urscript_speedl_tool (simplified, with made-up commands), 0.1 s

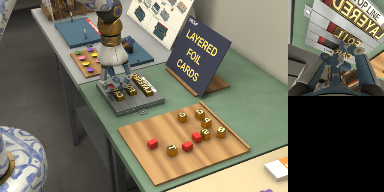R -119 656 1068, -2 100 -1, 41 0 -91, 28, tips 0 29 103, 16 8 146, -17 8 147. Base. Camera 689, -2 54 84, 100 4 0

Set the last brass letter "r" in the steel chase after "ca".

speedl(in_tool([0.000, 0.000, 0.000, 0.00, 0.00, 0.00]), a=5)
rq_move(233)
set_thumb([0.000, 0.000, 0.000])
set_index([0.083, 0.021, 0.020])
set_middle([-0.078, 0.016, 0.023])
set_base([0.000, 0.000, 0.00])
